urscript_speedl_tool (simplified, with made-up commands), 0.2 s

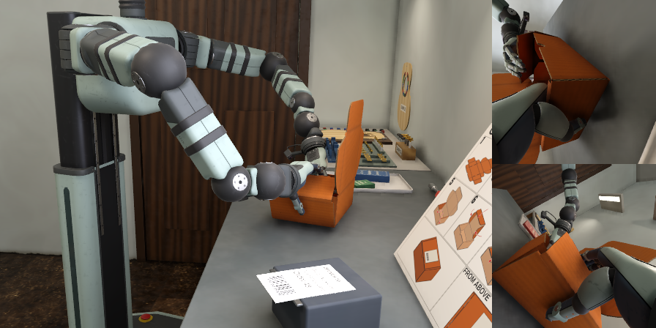R 133 312 978, 43 75 50, 31 -64 71, 77, tips 11 -6 104, 18 87 105, 3 81 105, -10 90 102. L 208 370 1153, 46 87 -15, 30 1 95, 3, tips 12 -31 102, 20 -46 103, 4 -48 103, -10 -50 101. Base. Camera 390, 0 25 97, 100 -1 0

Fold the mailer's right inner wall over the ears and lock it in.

right: speedl(in_tool([0.004, 0.021, -0.034, -0.67, 0.27, 0.11]), a=5)
right: rq_move(38)
right: set_thumb([-0.003, 0.034, 0.001])
right: set_index([-0.003, -0.025, 0.004])
right: set_middle([0.000, -0.021, 0.000])
right: set_ring([-0.001, -0.021, 0.000])
left: speedl(in_tool([0.000, 0.000, 0.000, 0.00, 0.00, 0.00]), a=5)
left: rq_move(253)
left: set_thumb([0.000, 0.000, 0.000])
left: set_index([0.000, 0.000, 0.000])
left: set_middle([0.000, 0.000, 0.000])
left: set_ring([0.000, 0.000, 0.000])
set_base([0.000, 0.000, 0.00])
